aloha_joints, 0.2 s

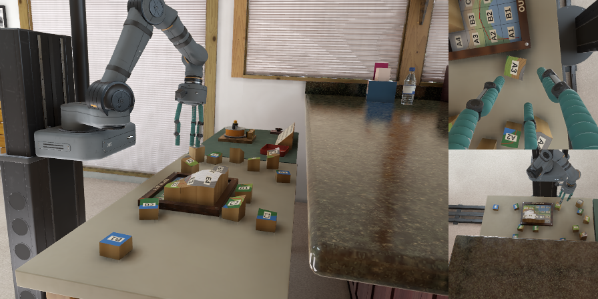R joints 28 -90 20 111 -25 69 -77, 356 160 107, 1 -19 -98, -83 -55 10, 66. Torso joints 674. Base. Camera 726 -951 361, -21 95 -23, 97 22 4
[0.492, -1.570, 0.343, 1.942, -0.441, 1.202, -1.352, 0.52, 0.674, 0.000, 0.000, 0.000]

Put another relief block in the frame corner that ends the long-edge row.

[0.402, -1.557, 0.384, 1.857, -0.359, 1.145, -1.460, 0.52, 0.674, 0.000, 0.000, 0.000]
